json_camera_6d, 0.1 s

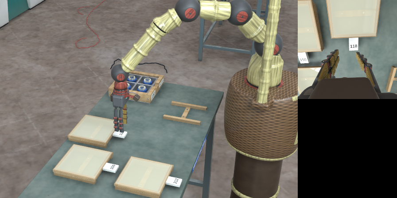R -129 121 2275, 0 86 51, 32 -49 81, 62. Camera 1372, 0 -86 -51
{"arm": {"position": [-0.129, 0.121, 2.275], "rotation": [-0.947, -0.162, 0.278, 0.321, -0.488, 0.811], "gripper": 0.062}}

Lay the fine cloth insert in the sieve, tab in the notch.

{"arm": {"position": [-0.140, 0.150, 2.227], "rotation": [-0.947, -0.162, 0.277, 0.321, -0.482, 0.815], "gripper": 0.062}}
